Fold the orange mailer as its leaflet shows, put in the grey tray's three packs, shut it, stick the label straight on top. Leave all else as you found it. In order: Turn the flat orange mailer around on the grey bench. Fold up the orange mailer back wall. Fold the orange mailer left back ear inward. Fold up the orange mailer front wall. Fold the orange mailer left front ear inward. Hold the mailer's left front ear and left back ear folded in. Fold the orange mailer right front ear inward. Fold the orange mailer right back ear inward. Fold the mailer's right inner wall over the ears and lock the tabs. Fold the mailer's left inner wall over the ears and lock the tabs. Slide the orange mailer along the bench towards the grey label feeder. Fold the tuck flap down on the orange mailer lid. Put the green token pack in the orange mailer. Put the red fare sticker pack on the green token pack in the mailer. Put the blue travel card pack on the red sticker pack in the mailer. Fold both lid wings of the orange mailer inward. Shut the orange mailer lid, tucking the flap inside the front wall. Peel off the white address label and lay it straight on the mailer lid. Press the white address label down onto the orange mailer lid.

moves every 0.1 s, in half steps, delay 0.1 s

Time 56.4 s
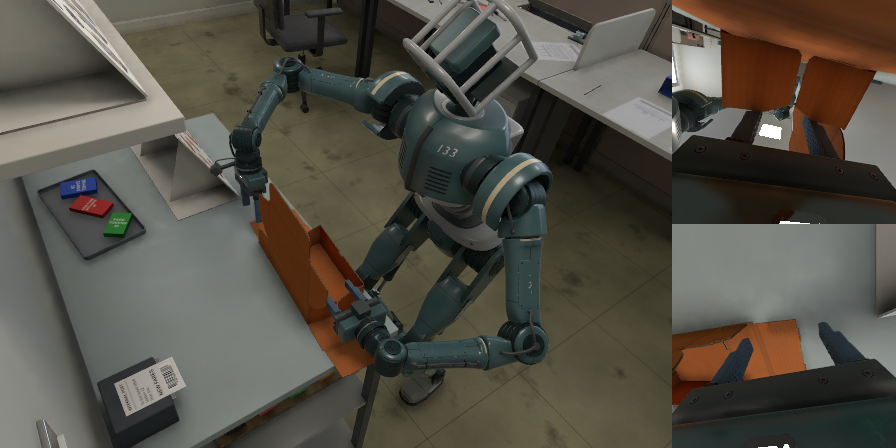C543 R453730502505598479453521586091e475669585 L510724433449508586414501449054e611721399

R478508431
R516514437
R531514471e494498483
R530508505499502502500
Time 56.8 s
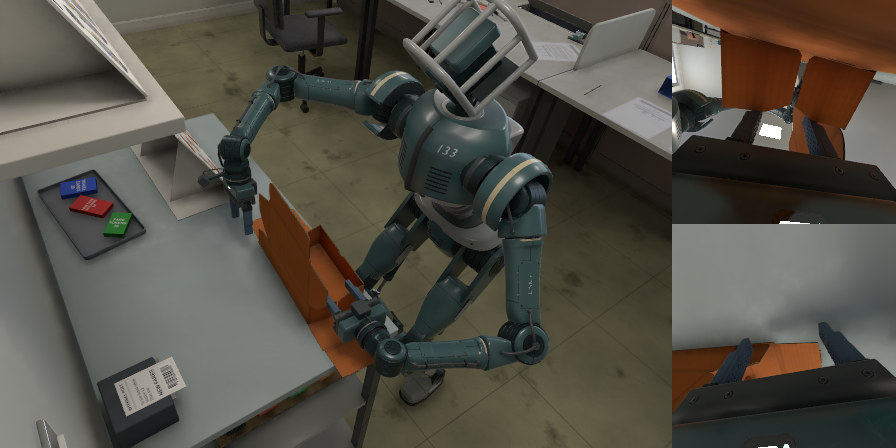C543 R451731489505597477453523585091e471670574 L510724433449508586414501449054e611721399

R534506528494504509500
R547510529491504518500
R560510513490506526500
R568508490489506528500
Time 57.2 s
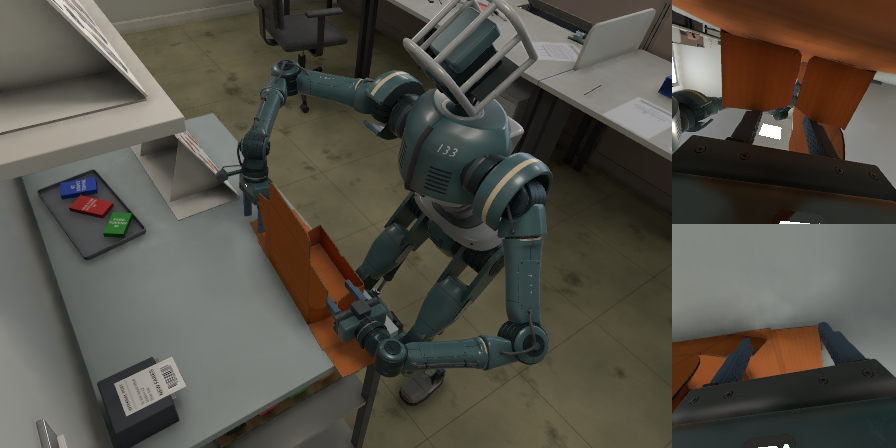C543 R459733495495596472453522585091e474670582 L510724433449508586414501449054e611720399

R567508471490506531500
R562508458492506531500
R555510448495504524500
R543512444498502516500e474514423
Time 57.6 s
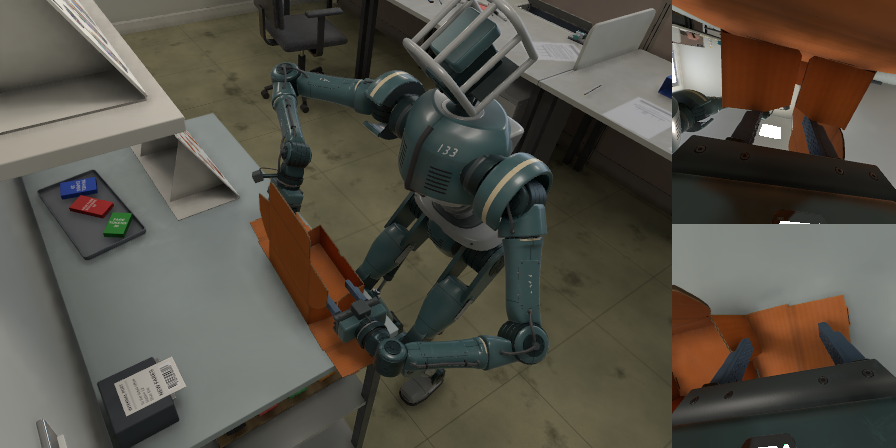C543 R474734487472590467453517586090e472673578 L510724433449508586414501449054e611720399

R518512436503502510500e474510417
R494508433e480504424
R477506439502500501500e488502444
R470504452e493500463
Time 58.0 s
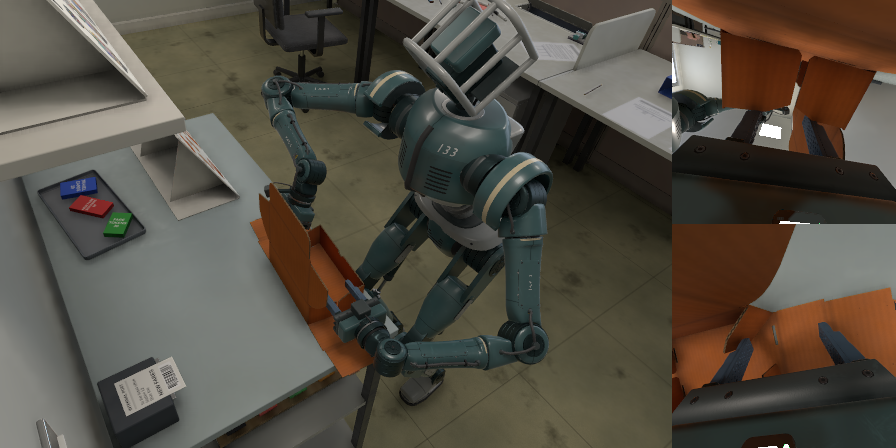C543 R476735476468589468453514587090e469674565 L510724433449508586414501449054e611720399

R479502470e497502481
R493502491e499500497
R510502519e502496518
R522500543501500498500
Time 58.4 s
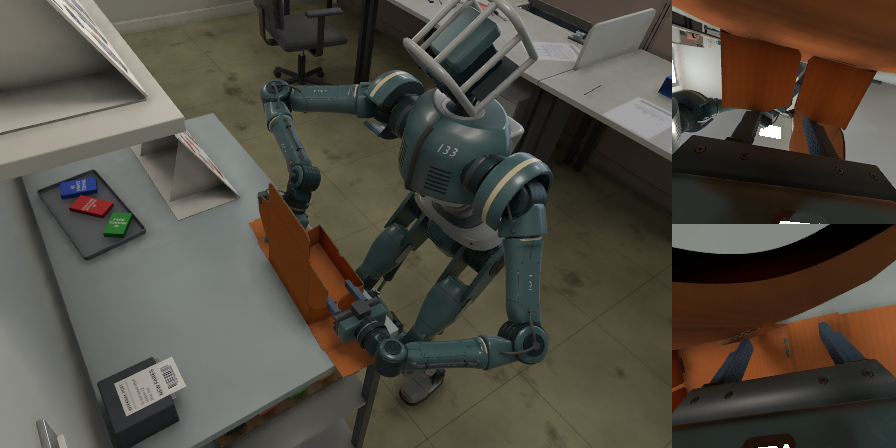C543 R473736472468589468452514587091e468675560 L510724433449508586414500449054e611720399

R523498563506500491500
R508496572510498485500 L502532501494500498508
R479490565512496479500 L502526501
R452486556513496477460 L501520503
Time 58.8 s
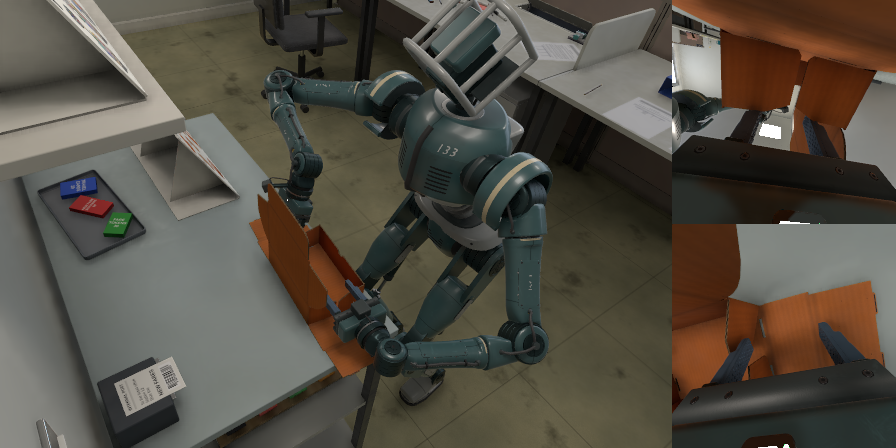C543 R476735485474592471452514587091e470673571 L510724433449508586414500449059e611720399

R449488564517498479460 L499520508
R462490580520500482460 L495522513496500499494
R471492590524500483460 L497528514
R472496588526498484460 L499534508
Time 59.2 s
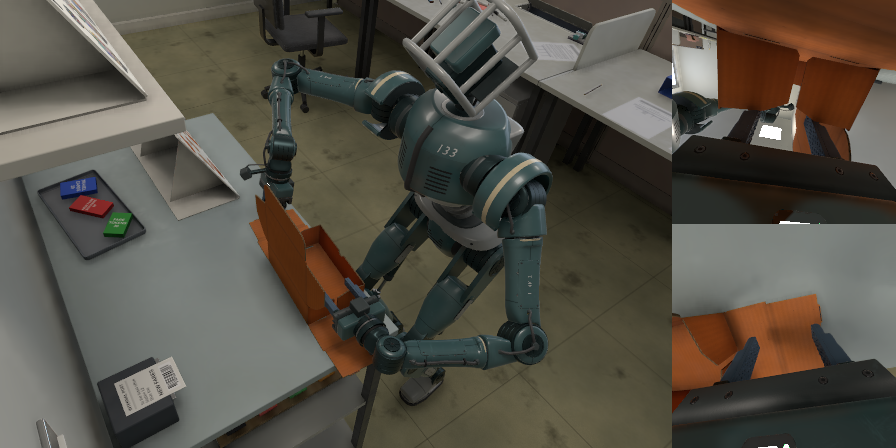C543 R468732500488598483453510588067e474669583 L509724435449509586414500449055e611720399

R475510576524498483460 L501534503
R479526560520498486460e506498511
R485542539514500491460e501502503
R490542520509500495464 L501532503494500498500
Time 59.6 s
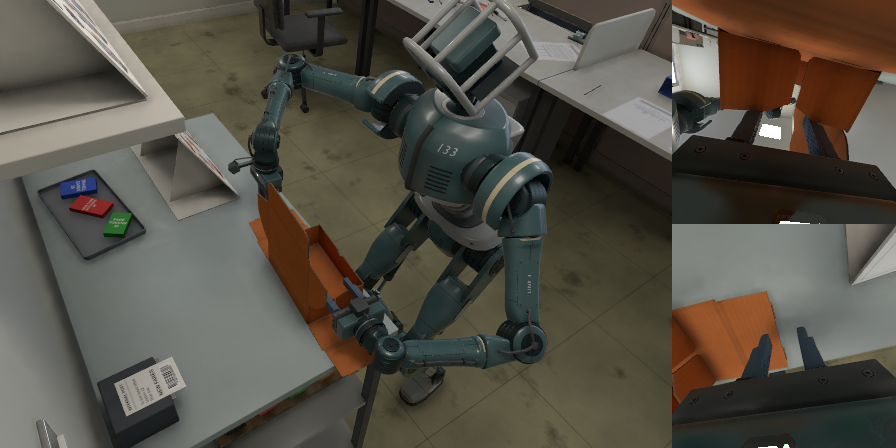C543 R463734515499600498452501588031e477668589 L509724435449508586414501449054e611721399

R495530507
hold
hold
hold
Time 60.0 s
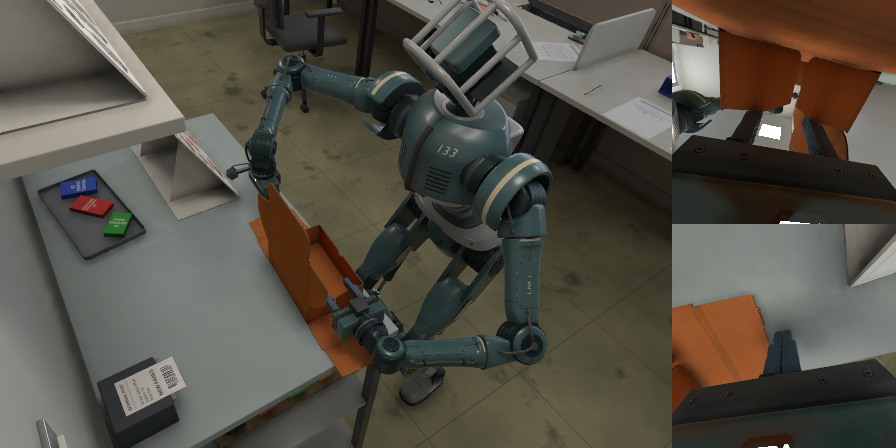C543 R462739516500600500452500588000e477669589 L509724435449508586414501449054e611721399

hold
hold
R497502497
hold
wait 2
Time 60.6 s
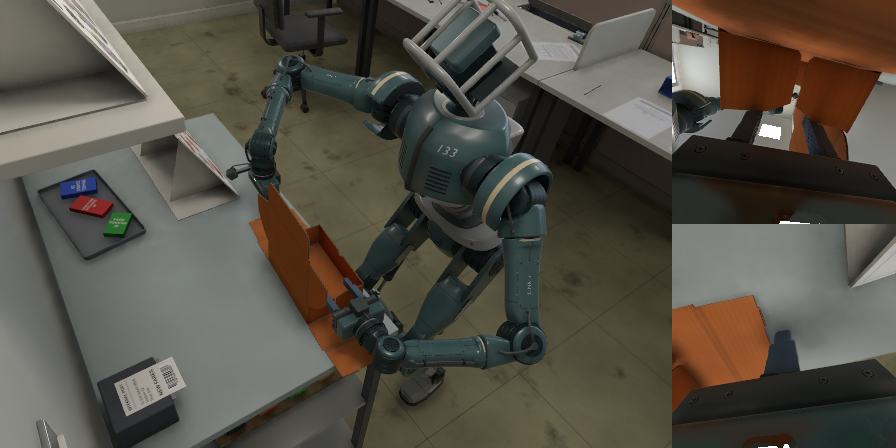C543 R462739516500600500452500588000e477669588 L509724435449508586414501449054e611721399

R500512494
R502520490
R504520489
R505514487
R507508483
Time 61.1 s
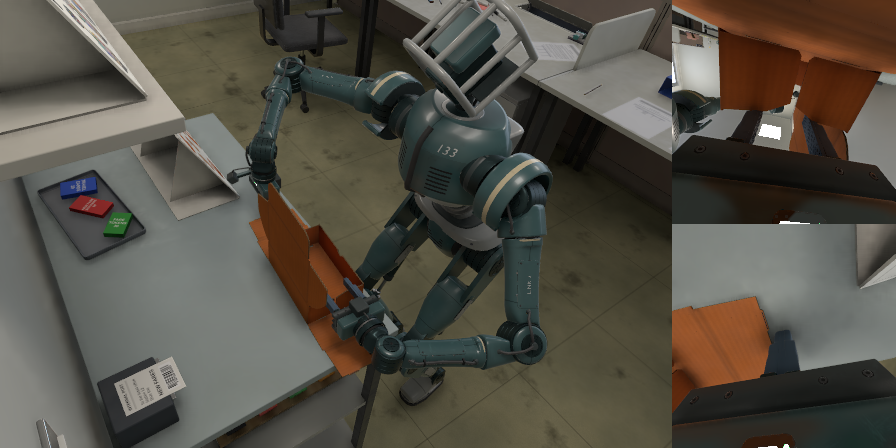C543 R463742515500600500452500588000e476670587 L509724435449508586414501449054e611721399

R511506478
R509498482495500496500
R504490491491500494500
R504480491480500490500
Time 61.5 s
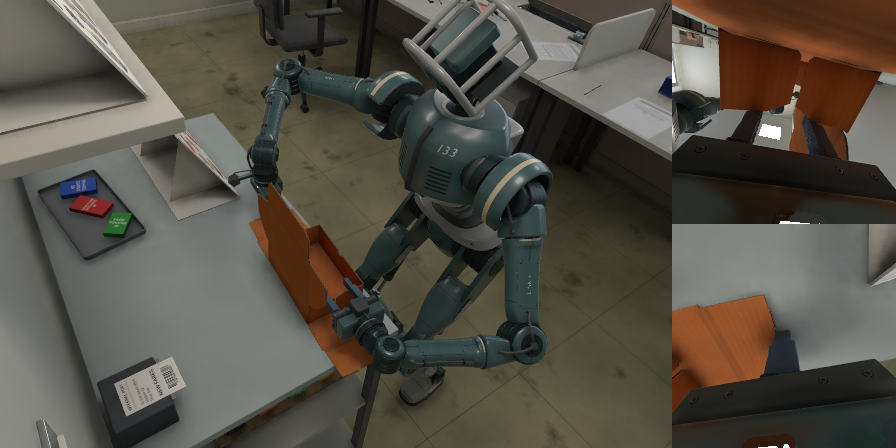C543 R464742513500600500452500588000e475671585 L509724435449508586414501449054e611721399

R504474489470498484500
R508470486465498480500
R509468482465500480500
R515470472466500482500
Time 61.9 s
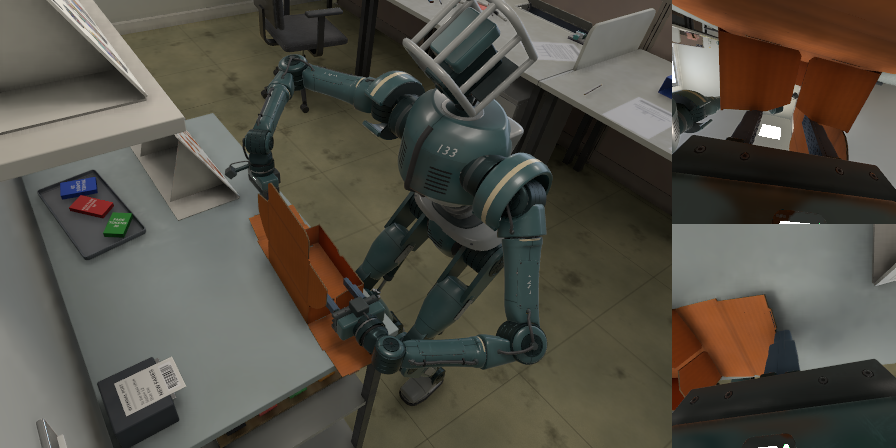C543 R464737512510598483453520586000e479670592 L509724435449508586414501449054e611721399

R520476460472500485500
R522482450477500487500
R520492448485500490500
R519498452490500494500
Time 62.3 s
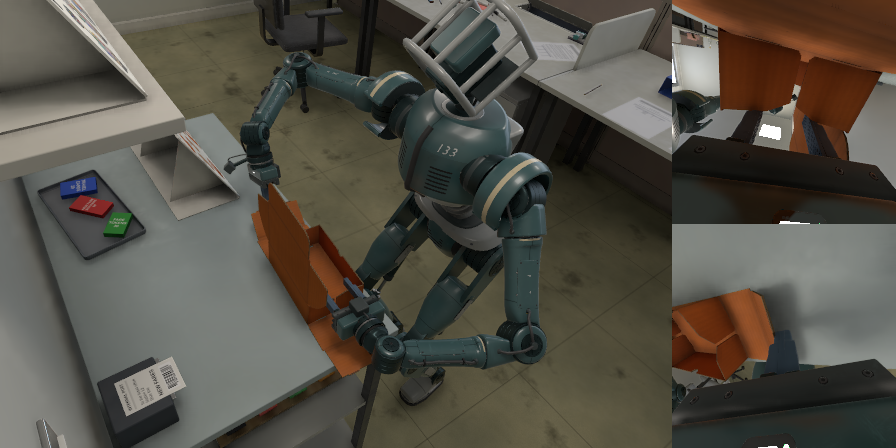C543 R467731506520591464456541580000e481670595 L509724435449508586414501449054e611721399

R519502458
R512504475
Re495496491
hold
